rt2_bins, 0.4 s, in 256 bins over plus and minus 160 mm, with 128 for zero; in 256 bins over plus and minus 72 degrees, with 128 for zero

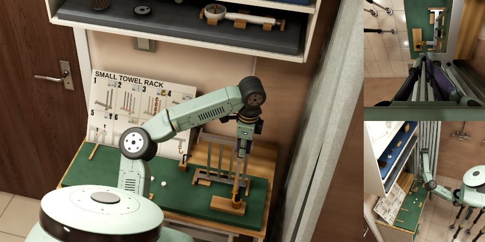R 665 -247 289, 0 0 -100, 100 -5 0, 8. Base. Camera -354 -265 1375, 71 15 -69, 22 -97 1

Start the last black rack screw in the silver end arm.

0 128 128 123 128 128 128 255 128 128 128
